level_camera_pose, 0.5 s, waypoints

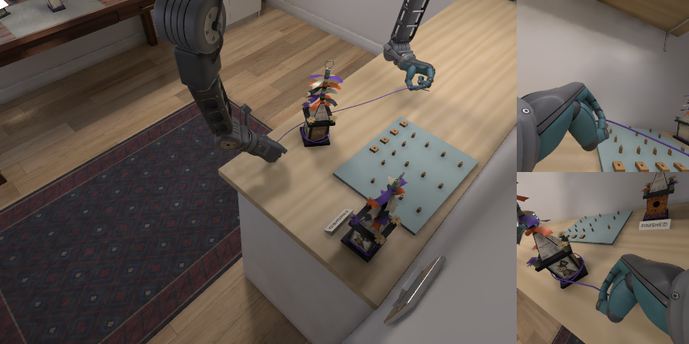R 66 773 721, 26 66 70, 83 22 -52, 0, tips 18 39 106, 20 49 107, 7 45 63, -11 43 56. L 554 695 903, -20 44 -88, -70 56 44, 0, tips 17 -39 106, 20 -48 107, 7 -45 63, -10 -43 56. Base. Camera 1612, 1 79 62, 100 -1 0
R517693430526566570583522448000t500500500i500500500m500500500r500500500 L639674476480544412430556544000t500500500i500500500m500500500r500500500 B500500500

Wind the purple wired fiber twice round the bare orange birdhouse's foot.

Rt501508496i502492494 L639673476t501491496i502507495
